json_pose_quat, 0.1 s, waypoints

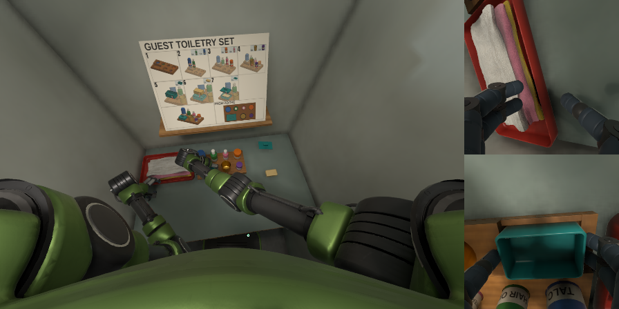R 482 152 841, 9 -3 -100, -15 99 -5, 94, tips 0 -56 145, 12 55 147, -12 55 146. L 361 417 893, 51 -15 -85, -82 23 -53, 43, tips 0 31 146, 12 -29 146, -12 -30 147. Base. Head 0 60. Camera 99 3 1711, 50 0 -87, 0 -100 0
{"right": {"position": [0.482, 0.152, 0.841], "rotation": [0.043, -0.077, 0.996, -0.020], "gripper": 0.094, "thumb": [0.000, -0.056, 0.145], "index": [0.012, 0.055, 0.147], "middle": [-0.012, 0.055, 0.146]}, "left": {"position": [0.361, 0.417, 0.893], "rotation": [0.165, -0.579, 0.768, -0.220], "gripper": 0.043, "thumb": [0.000, 0.031, 0.146], "index": [0.012, -0.029, 0.146], "middle": [-0.012, -0.030, 0.147]}, "base": [0.000, 0.000, 0.000], "head": [0.002, 1.051]}

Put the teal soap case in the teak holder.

{"right": {"position": [0.482, 0.152, 0.842], "rotation": [0.048, -0.077, 0.996, -0.021], "gripper": 0.099, "thumb": [0.000, -0.058, 0.145], "index": [0.012, 0.057, 0.147], "middle": [-0.012, 0.057, 0.146]}, "left": {"position": [0.361, 0.417, 0.894], "rotation": [0.168, -0.582, 0.765, -0.221], "gripper": 0.044, "thumb": [0.000, 0.032, 0.146], "middle": [-0.012, -0.029, 0.146]}, "head": [0.004, 1.051]}
